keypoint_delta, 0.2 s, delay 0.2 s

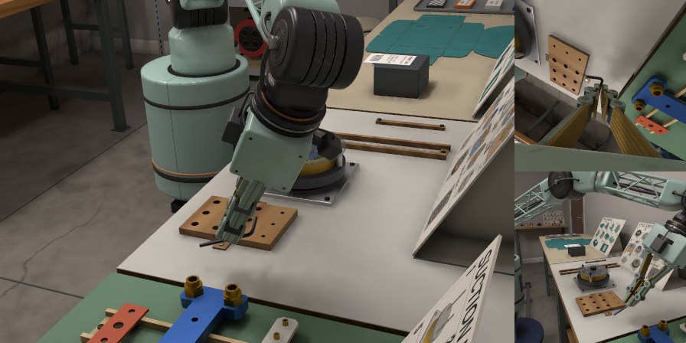R -69 511 882, -35 86 36, -20 31 -93, 4. Base. Camera 1413, -3 43 90, 100 6 0

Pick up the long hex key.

R463481518580513503587514512 B500500500
